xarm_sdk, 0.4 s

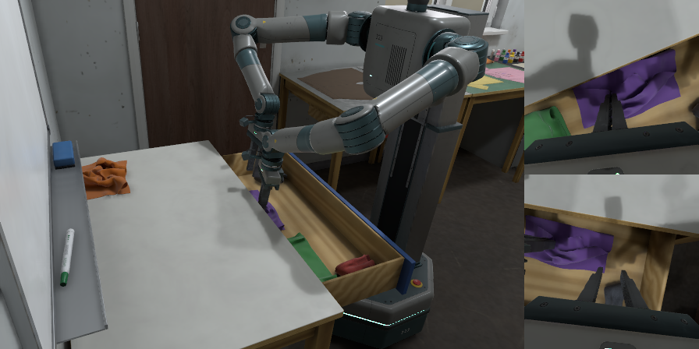R 524 -170 733, 18 0 -98, 0 -100 -1, 42. L 575 9 685, 13 -4 -99, -26 -97 0, 3. Base. Camera 1106 1020 1469, -40 -77 -49, -90 44 5
right.set_servo_cartesian([524.2, -169.9, 733.3, -179.7, -10.1, -0.2])
right.set_gripper_position(279)
left.set_servo_cartesian([575.2, 9.4, 684.6, 179.9, -7.8, -15.1])
left.set_gripper_position(20)
base.move(0.0, 0.0, 0.0)

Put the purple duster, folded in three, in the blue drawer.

left.set_servo_cartesian([578.0, 12.8, 715.4, 180.0, -7.9, -13.0])
left.set_gripper_position(38)
